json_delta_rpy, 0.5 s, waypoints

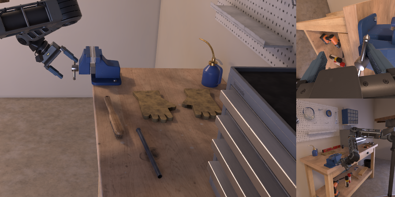R 872 66 911, 52 -56 -65, 44 -48 76, 94. Camera -249 -1123 1571, 75 50 -44, 58 -81 8

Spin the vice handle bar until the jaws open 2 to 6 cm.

{"arm": {"position": {"x": -47.3, "y": -39.0, "z": -71.6}, "rotation": {"roll": 0.1, "pitch": -0.1, "yaw": 1.5}}}
